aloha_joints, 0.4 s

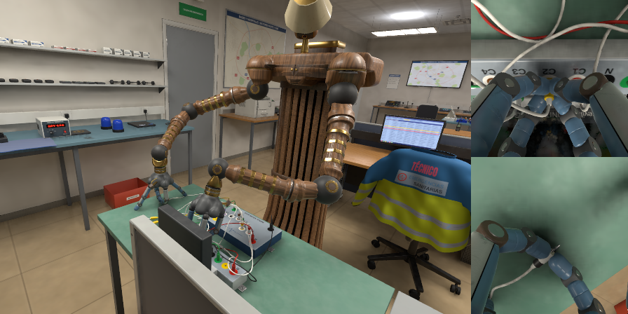R joints 66 71 -114 93 68 -68 134, 619 -417 4, 0 0 -100, -13 -99 0, 5, tips 0 -12 162, 133 0 168, 0 13 162, -138 0 164. L joints 29 40 -76 94 24 -91 7, 719 36 69, 33 1 -95, -67 71 -22, 6, tips 0 10 177, 11 0 176, -1 -16 177, -14 1 177. Torso joints 398. Base. Camera 1219 665 661, -70 -65 -30, -69 72 5
[0.503, 0.704, -1.332, 1.647, 0.426, -1.586, 0.116, 0.03, 0.000, 0.010, 0.177, 0.011, 0.000, 0.176, -0.001, -0.016, 0.177, -0.014, 0.001, 0.177, 1.144, 1.242, -1.994, 1.625, 1.189, -1.189, 2.330, 0.02, 0.000, -0.012, 0.162, 0.133, 0.000, 0.168, 0.000, 0.013, 0.162, -0.138, 0.000, 0.164, 0.398, 0.000, 0.000, 0.000]

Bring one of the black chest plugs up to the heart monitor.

[0.500, 0.705, -1.331, 1.641, 0.430, -1.588, 0.114, 0.06, 0.000, 0.014, 0.177, 0.014, 0.000, 0.176, -0.001, -0.019, 0.177, -0.018, 0.001, 0.177, 1.146, 1.241, -1.996, 1.625, 1.187, -1.187, 2.331, 0.00, 0.000, -0.009, 0.160, 0.140, 0.000, 0.163, 0.000, 0.008, 0.158, -0.136, 0.000, 0.166, 0.397, 0.000, 0.000, 0.000]
